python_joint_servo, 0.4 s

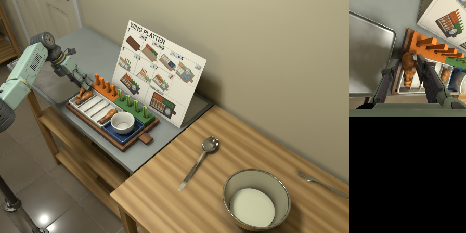R joints 102 103 -74 136 -95 87 18, 574 -232 72, 32 -29 -90, 26 -89 38, 44. Torso joints 603. Base. Camera 28 -1244 1035, 51 45 -74, 66 -75 0
arm.servo_j([1.775, 1.796, -1.288, 2.379, -1.652, 1.516, 0.323])
arm.gripper.move(0.044)
torso.move(0.603)
base.move(0.000, 0.000, 0.000)

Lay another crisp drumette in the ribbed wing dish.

arm.servo_j([1.774, 1.792, -1.303, 2.378, -1.667, 1.509, 0.322])
arm.gripper.move(0.028)
